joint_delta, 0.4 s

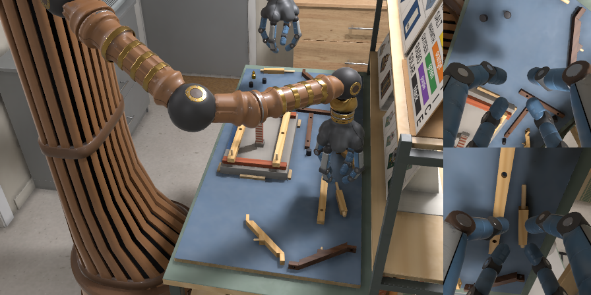R joints 34 66 -89 75 62 -87 75, 786 -211 105, 2 -8 -100, 84 -54 7, 37, tips 0 -29 179, 28 0 179, 0 28 179, -28 0 179. L joints 73 69 -94 124 70 -98 -55, 542 343 220, 0 0 -100, 25 97 0, 45, tips 0 33 179, 32 0 179, 0 -32 178, -33 0 178. Torso joints 505. Base. Camera 759 -1334 1052, -21 76 -61, 97 22 -5

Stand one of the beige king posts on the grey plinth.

R471509486460475499498501t500499500i500500501m500500500r500500500 L501500501501501500500499t500500500i500500500m500500500r500500500
